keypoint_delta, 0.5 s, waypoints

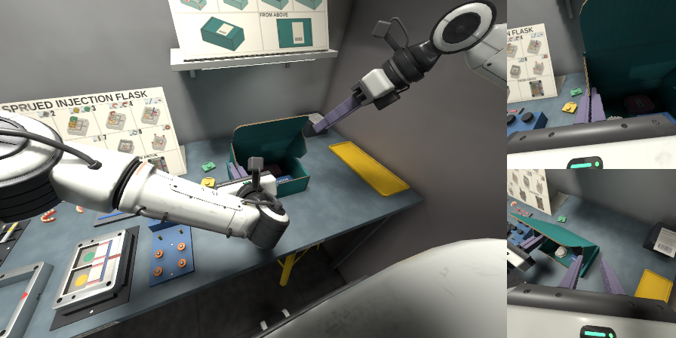R 194 237 421, -48 82 32, 72 16 67, 43. L -58 348 370, -31 33 89, 94 0 33, 2. Base. Head -22 44. Camera 1254, 0 69 72, 100 0 0

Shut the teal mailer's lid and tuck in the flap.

R480467557514515445485506483 L500501501495499498503499500 B500500500
